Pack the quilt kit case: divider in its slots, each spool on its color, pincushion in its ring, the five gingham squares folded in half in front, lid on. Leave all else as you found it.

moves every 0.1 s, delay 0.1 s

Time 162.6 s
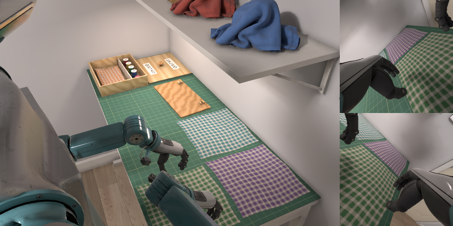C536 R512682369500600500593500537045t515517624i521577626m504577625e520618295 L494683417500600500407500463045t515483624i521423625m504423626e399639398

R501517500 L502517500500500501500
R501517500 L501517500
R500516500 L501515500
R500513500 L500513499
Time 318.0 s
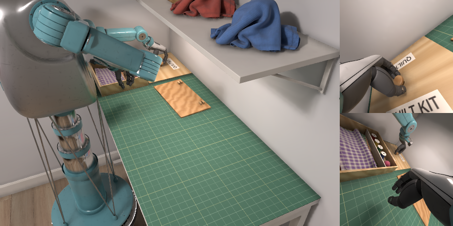C536 R440671543500600500561500580020t515529624i521564625m504564625e474611470 L478688631500600500416500446029t515476625i521432626m504432625e393623590

Lt500499499i500503499m500501499
Lt501487497i500512497m500504498
Lt502475492i500519494m500508497
Lt503467487i499523491m500511496
hold
Lt503467487i498523491m501511496
Lt503468487
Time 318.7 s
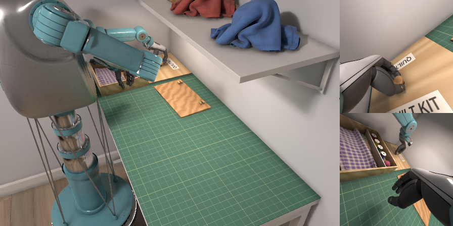C536 R440671543500600500561500579020t515529624i521564625m504564625e474611469 L478688631501600500416500446023t515473624i520435625m504434625e393623590

L500500500t503471489i500521492m501510496
L500498500t502477492i500517494m500508497
L500495500
L500492500t502475492i499518494
L500489500t503472490i499520494m501509497
L500487500t503469488i499522492m501511496
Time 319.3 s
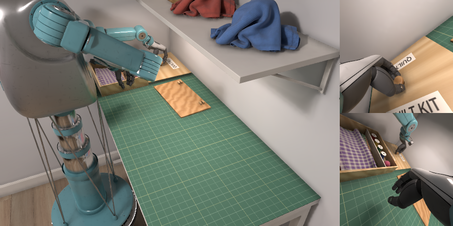C536 R440671543500600500561500580020t515529624i521564625m504564625e474611469 L478686631500600500416500446023t515473624i521435625m504434625e392624590

L500484501t504467487i498523491
L500482501
L500482500i499523491
L500482499
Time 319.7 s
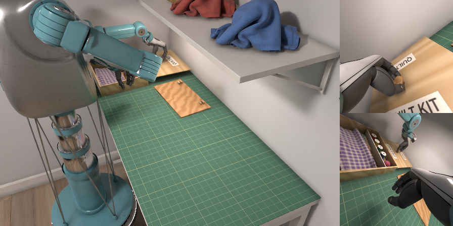C536 R440671543500600500561500580020t515529624i521564625m504564625e474611469 L478680631500600500416500446023t515473624i520435626m504435625e390624591

L500482500
L500482500
L500483500
L500484500
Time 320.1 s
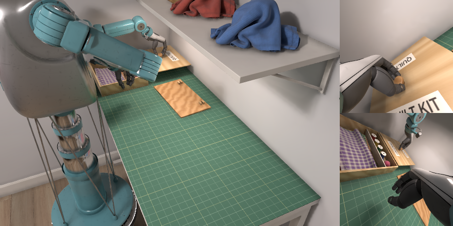C536 R440671543500600500561500580020t515529624i521564625m504564625e474611469 L478673631501600500416500446023t516473624i521435626m504435625e389624592

L500487500
L500489500
L501492500
L501494500
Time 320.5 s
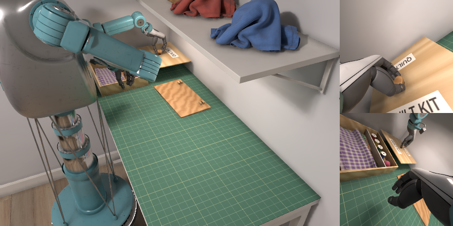C536 R440671543500600500561500580020t515529624i521564625m504564625e474611469 L478668631501600500416500446023t516473624i521435626m504435625e389623593

hold
hold
hold
L494499497
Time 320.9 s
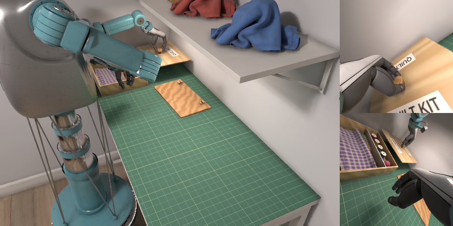C536 R440671543500600500561500580020t515529624i521564625m504564625e474611469 L478667631500600500416500446023t516473624i521435626m504435625e389623593

L488499494
L482499491
L478499490
L475499488
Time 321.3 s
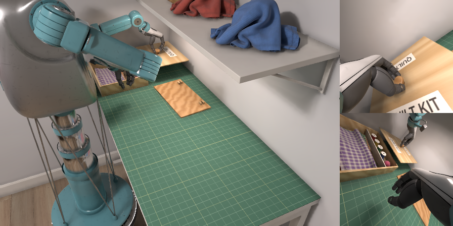C536 R440671543500600500561500580020t515529624i521564625m504564625e474611469 L472667629501600500416501446023t516473624i521435626m504435625e382627592

L474499487
L473499487
L474500487
L474500487
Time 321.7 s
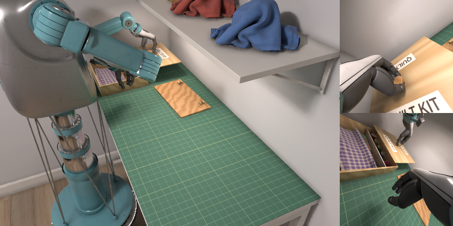C536 R440671543500600500561500580020t515529624i521564625m504564625e474611469 L461667624501600500416501446023t516473624i521435626m504435625e370632591

L474500486
L473499487500499500500
L473499487
L474499487
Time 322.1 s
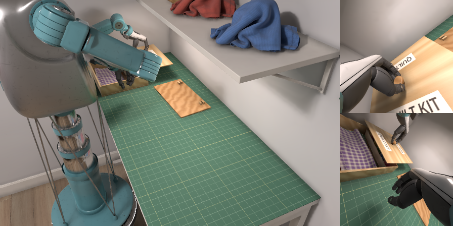C536 R440671543500600500561500580020t515529624i521564625m504564625e474611469 L450667619501600500416501446023t516473624i521435626m504435625e358634588

L474499487
L474500487t502467487
L474500487
L474499487
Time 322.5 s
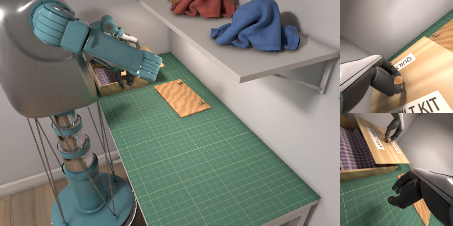C536 R440671543500600500561500580020t515529624i521564625m504564625e474611469 L438667614501600500416501446023t515473624i521435626m504435625e346635585

L473499487499499501500
L473501487
L474503487
L477505489
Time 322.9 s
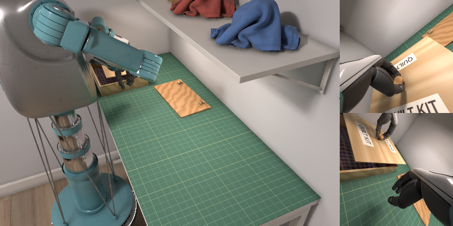C536 R440671543500600500561500580020t515529624i521564625m504564625e474611469 L427668609501600500417500445023t514473624i521435626m504435625e335633582

L481507490
L486507493
L490506495
L495503497t505467487
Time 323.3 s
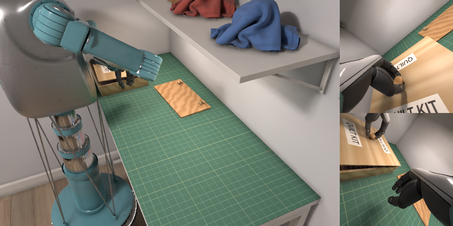C536 R440671543500600500561500580020t515529624i521564625m504564625e474611469 L419671605500600500417500445023t514473624i521436626m504435625e328632578

hold
hold
hold
hold
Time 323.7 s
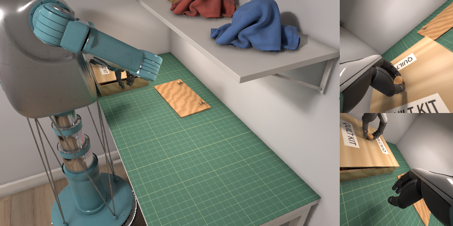C536 R440671543500600500561500579020t515529624i521564625m504564625e474611469 L419672605500600500417500445023t514473624i521436626m504435625e327632578

L500499500501499500500
L500500499501498500500
hold
L500500499500498499500
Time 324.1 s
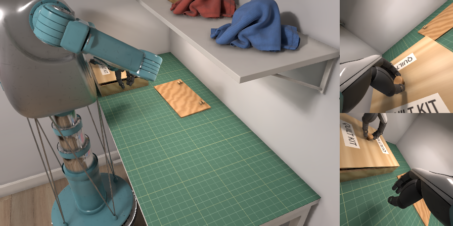C536 R440671543500600500561500580020t515529624i521564625m504564625e474611470 L419672605500600500418500443023t514473624i521436626m504435625e327632577

hold
L500499500500498500500
L500499500
L500499499501499500500
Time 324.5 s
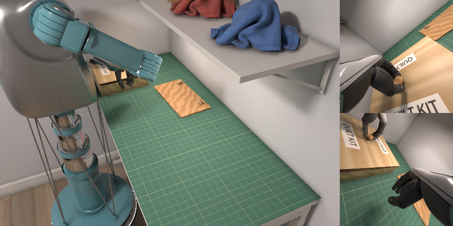C536 R440671543500600500561500580020t515529624i521564625m504564625e474611470 L419672605501600500419501441023t515473624i521436626m504435625e328633575

L500500499501499500500
L500499500500499500500
hold
L500499500
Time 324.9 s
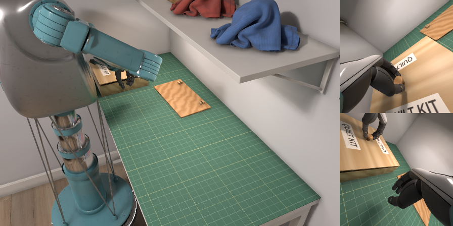C536 R440671543500600500561500580020t515529624i521564625m504564625e474611469 L419672605501600501420501440023t515473624i521436626m504435625e328633575

hold
hold
hold
hold
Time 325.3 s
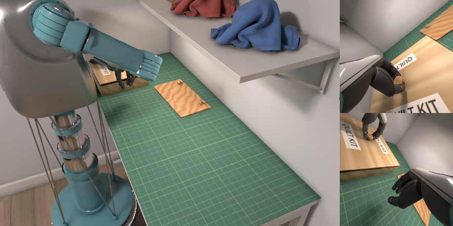C536 R440671543500600500561500580020t515529624i521564625m504564625e474611469 L419672605501600501420501440023t515473624i521436626m504435625e328633575

L499499500501500500500
L499500500t506467487
hold
L500501500
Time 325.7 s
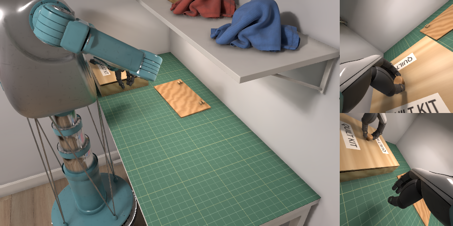C536 R440671543500600500561500579020t515529624i521564625m504564625e474611469 L418672605501600502420502440023t515473624i521436626m504435625e327633574

hold
L500501500
L500501500
L500502500
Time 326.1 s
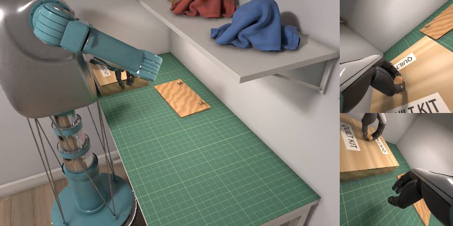C536 R440671543500600500561500579020t515529624i521564625m504564625e474611469 L418673605501600502420502440022t516473624i521436626m504435625e327633574

L500502500
L500502500
L500503500
L500504500
L500499500
hold
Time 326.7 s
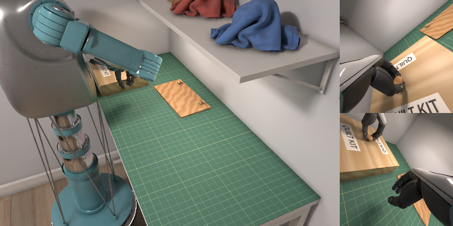C536 R440671543500600500561500580020t515529624i521564625m504564625e474611469 L418673605501600502420502440022t516473624i521436626m504435625e327633574

hold
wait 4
L500499500
L499499500500501500500t503468487
hold
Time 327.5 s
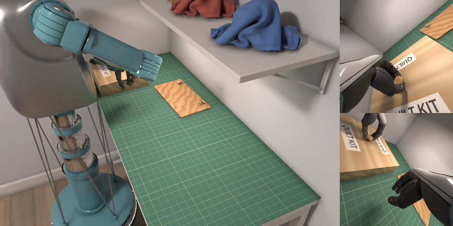C536 R440671543500600500561500579020t515529624i521564625m504564625e474611469 L418673605501600502419502441022t516473624i521436626m504435625e327633574

hold
L499499500
hold
L500500500500501501500
hold
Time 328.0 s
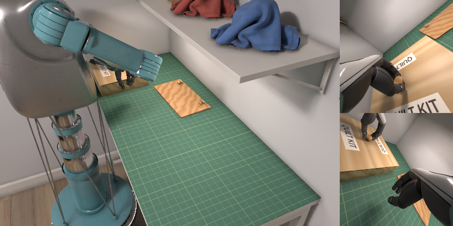C536 R440671543500600500561500580020t515529624i521564625m504564625e474611469 L418673605501600502419502441022t516473624i521436626m504435625e327633575

L500501500
hold
L500501500
hold
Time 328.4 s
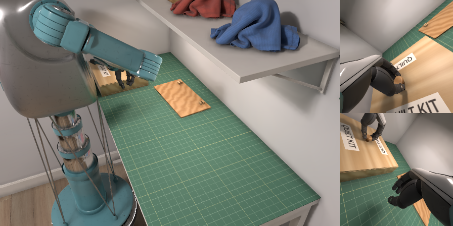C536 R440671543500600500561500580020t515529624i521564625m504564625e474611469 L418674605500600502419501442022t516473624i521436626m504435625e327633575

L500501500499500501500
L500502500
L500502500
L500503500
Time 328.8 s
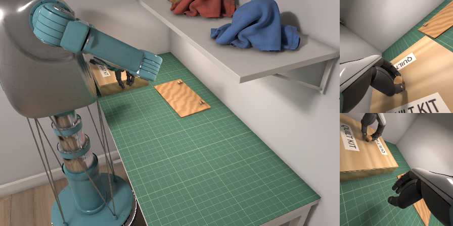C536 R440671543500600500561500580020t515529624i521564625m504564625e474611469 L418674605499600501419500442023t516473624i521436625m504435625e328633575

hold
hold
hold
L500505500
L500506500
L500506500
L500507500
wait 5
Lt501481494i500512496m500506498
L499505500t500498500i500501500m500501500
Lt500501500i500499500m500499500
L499504500t500501500i500498500m500498500
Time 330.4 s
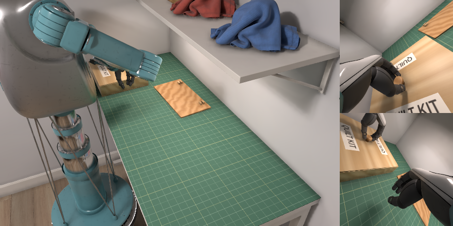C536 R440671543500600500561500579020t515529624i521564625m504564625e474611469 L418674605499600501419500442026t516476625i521435626m504434625e328633575

Lt500501500i500498500m500498500
L500499500t500502500i500498500m500498500
Lt500507500i500492500m500492500
Lt500511500i500487500m500487500
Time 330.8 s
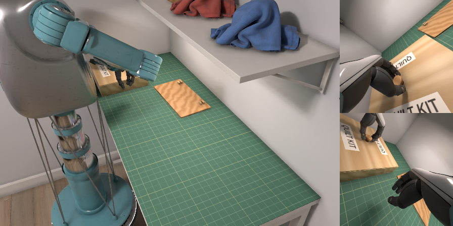C536 R440671543500600500561500580020t515529624i521564625m504564625e474611469 L418675605499600501419500442032t516478624i521431626m504430625e328633575

Lt500512500i500486500m500486500
hold
hold
Li500498500
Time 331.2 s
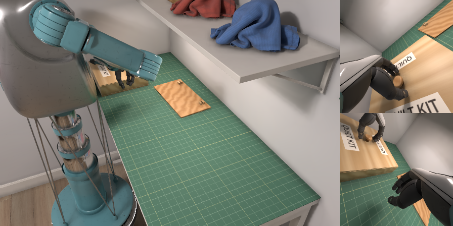C536 R440671543500600500561500580020t515529624i521564625m504564625e474611469 L418675605499600501419500442057t515490624i521418626m504417625e328633575

R500499500t500496500i500504500m500504500 L500499500t500502500i500498500m501498500
R500497499t500491500i500509500m500510500 L500495500t500507500i500492500m501493500
R500494498t500486500i500514500m500515500 L500489500t500512500i500487500m500488500
R501491497t500483500i500517500m500517500 L500484500t500516500i500484500m500484500
R501489496t500482500i500518500m500518500 L499481499t500516498i500485498m500484500
